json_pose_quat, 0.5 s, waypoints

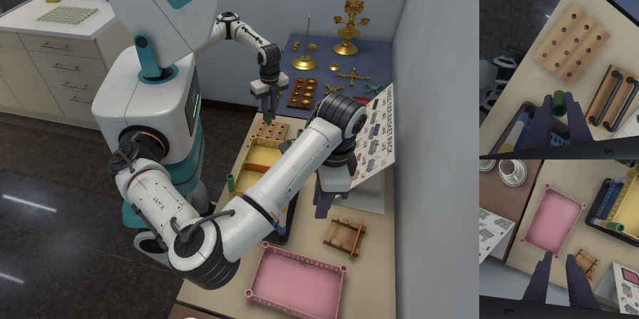R 450 -290 382, 0 0 -100, 0 100 0, 24. L 360 248 198, 1 1 -100, 89 46 1, 20. Base. Camera 316 -692 969, -6 68 -73, 100 3 -5
{"right": {"position": [0.450, -0.290, 0.382], "rotation": [0.001, 0.002, 1.000, 0.001], "gripper": 0.024}, "left": {"position": [0.360, 0.248, 0.198], "rotation": [0.001, 0.518, 0.855, 0.006], "gripper": 0.020}, "base": [0.000, 0.000, 0.000]}

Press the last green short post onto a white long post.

{"right": {"rotation": [0.002, 0.002, 1.000, 0.003]}, "left": {"position": [0.319, 0.156, 0.268], "rotation": [0.002, 0.531, 0.848, 0.000], "gripper": 0.000}}
